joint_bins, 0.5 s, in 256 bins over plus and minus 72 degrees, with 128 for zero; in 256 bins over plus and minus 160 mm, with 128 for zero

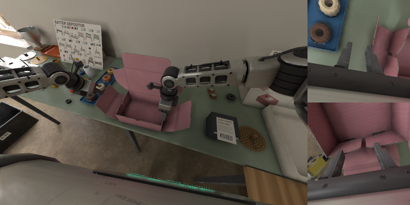R joints 85 13 -109 93 87 -70 -1, 389 -1 87, -5 1 -100, 99 -14 -5, 64. L joints 54 81 -75 112 65 -49 32, 438 364 118, 44 -9 -89, -12 -99 4, 29. Torso joints 473. Base. Head 9 54. Camera 110 11 537, 59 9 -81, 15 -99 0

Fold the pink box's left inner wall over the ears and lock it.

128 128 128 128 128 128 128 152 130 115 131 145 108 105 157 139 128 128 128 128 128 128
